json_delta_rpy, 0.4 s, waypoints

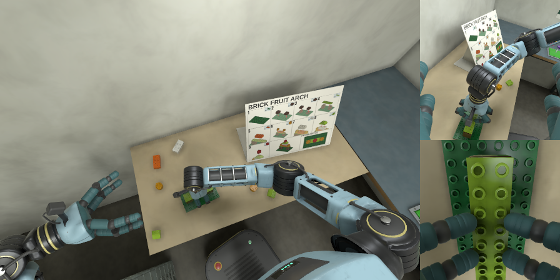R 453 20 826, 0 0 -100, 99 -14 0, 20, tips 19 -18 108, 19 19 108, -19 18 108, -19 -18 108. L 449 195 1213, 3 -96 -27, -98 -9 20, 112, tips 19 66 131, 19 -66 131, -19 -66 131, -19 66 131. Base. Camera 256 61 1708, 39 -22 -89, -54 -84 -3

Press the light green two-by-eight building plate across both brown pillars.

{"right": {"position": {"x": -0.5, "y": 0.7, "z": -18.2}, "rotation": {"roll": 0.1, "pitch": -0.4, "yaw": 0.5}, "grip": 0.05, "thumb": {"thumb_x": 0.0, "thumb_y": 4.3, "thumb_z": -2.6}, "index": {"index_x": 0.0, "index_y": -6.6, "index_z": -3.7}, "middle": {"middle_x": 0.0, "middle_y": -6.6, "middle_z": -3.6}, "ring": {"ring_x": 0.0, "ring_y": 6.3, "ring_z": -3.6}}, "left": {"position": {"x": -0.9, "y": -0.2, "z": 0.4}, "rotation": {"roll": 0.0, "pitch": -0.1, "yaw": 0.0}}}
